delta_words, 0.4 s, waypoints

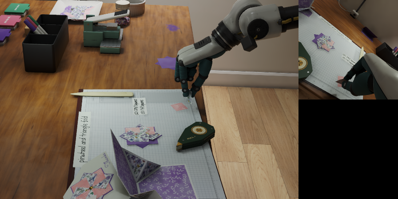R 110 535 978, -10 99 -1, -99 -10 -6, 0, tips 15 39 125, 16 52 126, 6 43 69, -9 40 61, -21 39 55. Camera 1337, 2 50 87, 100 -3 0

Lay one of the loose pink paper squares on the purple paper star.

R left 48 up 17 near 58 tipaway 1 tipright 12t501514495i502487495m500500495r500501497l500501497
